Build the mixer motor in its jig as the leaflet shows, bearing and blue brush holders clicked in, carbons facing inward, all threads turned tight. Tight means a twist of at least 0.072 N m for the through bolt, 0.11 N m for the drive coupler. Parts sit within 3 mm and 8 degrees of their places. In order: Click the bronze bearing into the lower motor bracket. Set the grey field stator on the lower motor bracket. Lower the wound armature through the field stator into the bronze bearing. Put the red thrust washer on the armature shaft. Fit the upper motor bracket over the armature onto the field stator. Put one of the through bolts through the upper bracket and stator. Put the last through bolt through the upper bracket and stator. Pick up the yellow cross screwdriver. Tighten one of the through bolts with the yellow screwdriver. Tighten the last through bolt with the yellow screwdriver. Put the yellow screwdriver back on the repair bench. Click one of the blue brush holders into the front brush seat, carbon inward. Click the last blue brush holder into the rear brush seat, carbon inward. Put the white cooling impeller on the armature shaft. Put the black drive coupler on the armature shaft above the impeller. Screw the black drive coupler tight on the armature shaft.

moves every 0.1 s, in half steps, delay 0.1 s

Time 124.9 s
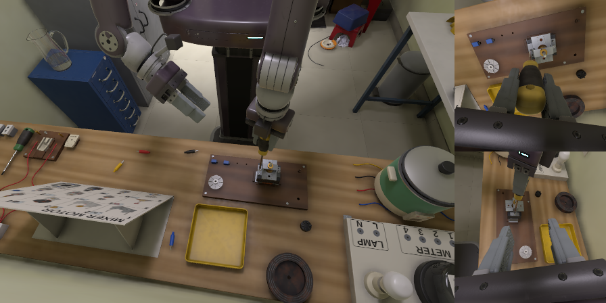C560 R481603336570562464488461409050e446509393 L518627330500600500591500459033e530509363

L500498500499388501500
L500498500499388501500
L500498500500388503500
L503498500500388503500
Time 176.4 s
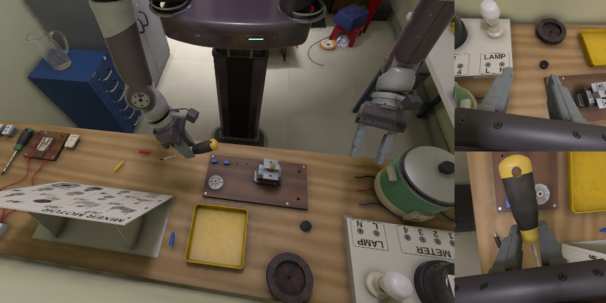C560 R460649333527596488496489401026e446530365 L581629316475563427406501533049e586524370

R397584511515506536500
R409578510514504531500
R436570506509502524500
R456564506507502519500
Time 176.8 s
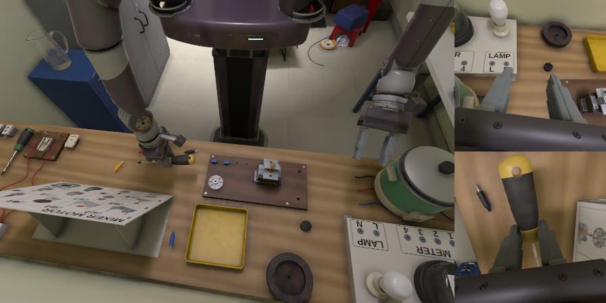C560 R441667334506600498495499400026e441542353 L582629315476563426405500531049e587525370

R474556505503502511500
R489550505
R496532504500500503500 L500498503
hold
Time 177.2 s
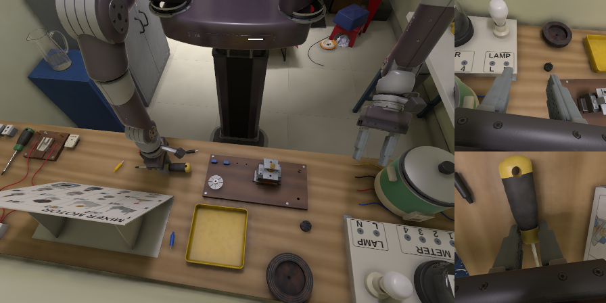C560 R437678335500600500494500400026e440552349 L582629315476563426405500531049e587525370

hold
hold
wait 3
R499498501 L497496500
hold
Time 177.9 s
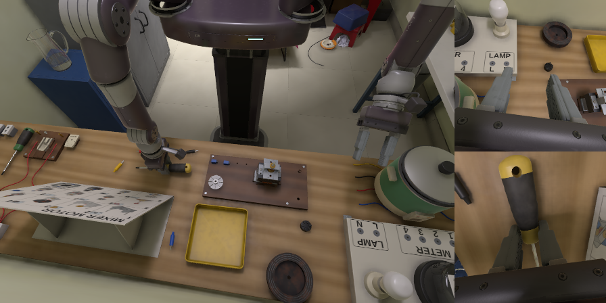C560 R438678335500600500494500400026e440553349 L582629315476563426405500531049e587525370

hold
R499506501
R499512501
R499514501
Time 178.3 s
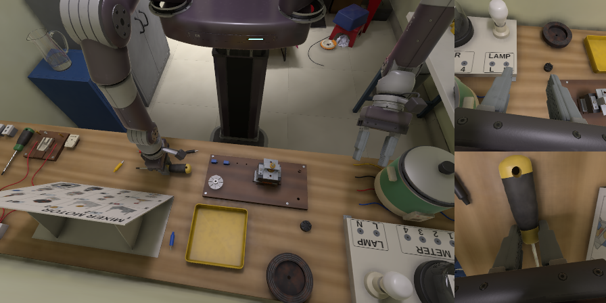C560 R437679335500600500494500400026e440554349 L582629315476563426405500531049e587525370

R500512503
R500506503
hold
hold
